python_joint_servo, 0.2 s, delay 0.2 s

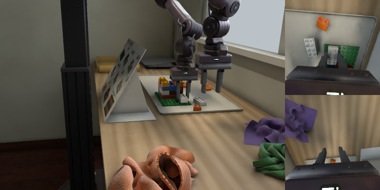R joints 59 73 -94 107 -60 -18 31, 355 -348 136, 0 0 -100, -100 3 0, 40. L joints 57 -10 -112 61 -61 -21 70, 337 -105 38, 0 0 -100, -100 4 0, 30. Torso joints 868. Base. Camera -33 -1217 394, 16 94 -29, 99 -17 1
right.servo_j([1.027, 1.273, -1.636, 1.860, -1.042, -0.310, 0.539])
right.gripper.move(0.040)
left.servo_j([1.001, -0.181, -1.951, 1.063, -1.064, -0.364, 1.223])
left.gripper.move(0.030)
torso.move(0.868)
base.move(0.000, 0.000, 0.000)

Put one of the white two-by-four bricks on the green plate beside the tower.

right.servo_j([1.027, 1.271, -1.635, 1.856, -1.043, -0.307, 0.537])
left.servo_j([0.980, -0.198, -1.965, 1.013, -1.039, -0.357, 1.196])
left.gripper.move(0.000)
